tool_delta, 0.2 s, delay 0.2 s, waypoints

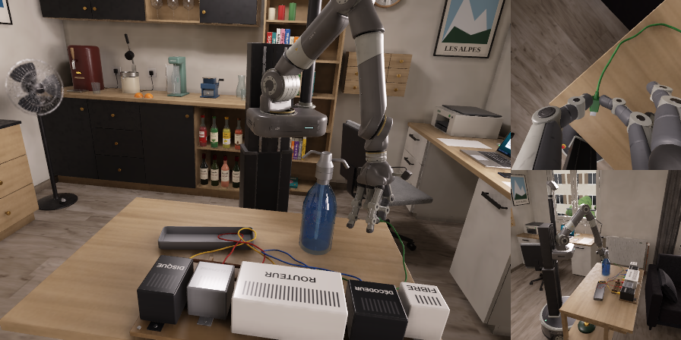R 405 479 881, 14 97 -21, -79 -2 -62, 9, tips 0 -17 174, 30 95 176, 0 15 177, -30 104 173. Base. Camera 1354, 1 36 93, 100 -4 0

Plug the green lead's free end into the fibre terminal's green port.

R549531500492513431491t500537478i500500500m500446459r500504497 B500500500
